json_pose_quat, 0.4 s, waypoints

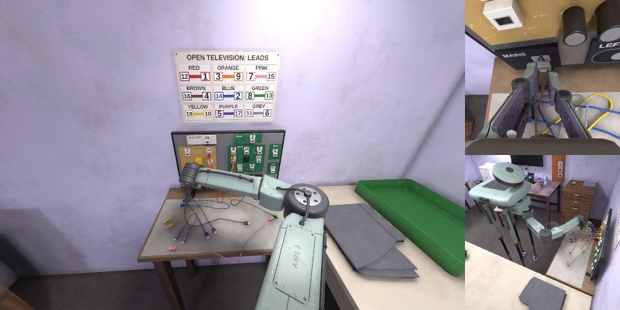R 871 160 89, 68 19 -70, 2 -97 -24, 13. Base. Head -3 27. Camera 247 -5 567, 89 -5 -45, -5 -100 0
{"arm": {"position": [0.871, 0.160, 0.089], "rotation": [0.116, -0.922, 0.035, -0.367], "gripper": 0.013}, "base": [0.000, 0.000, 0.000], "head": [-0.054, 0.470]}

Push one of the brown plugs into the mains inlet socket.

{"arm": {"position": [0.879, 0.159, 0.087], "rotation": [0.119, -0.912, 0.040, -0.390], "gripper": 0.000}}
